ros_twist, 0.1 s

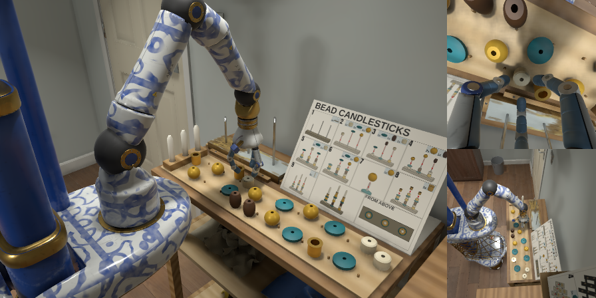R 467 2 76, 0 0 -100, 17 99 0, 46, tips 0 -31 147, 27 15 146, -27 15 146. Base. Camera -252 -702 688, 58 66 -47, 74 -67 -4

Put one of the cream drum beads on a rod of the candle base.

twist: {linear: {x: 0.001, y: 0.000, z: -0.083}, angular: {x: 0.00, y: 0.00, z: 0.00}}
gripper: {position: 0.046}
thumb: {thumb_x: 0.000, thumb_y: 0.000, thumb_z: 0.000}
index: {index_x: 0.000, index_y: 0.000, index_z: 0.000}
middle: {middle_x: 0.000, middle_y: 0.000, middle_z: 0.000}
cmd_vel: {linear: {x: 0.000, y: 0.000}, angular: {z: 0.00}}
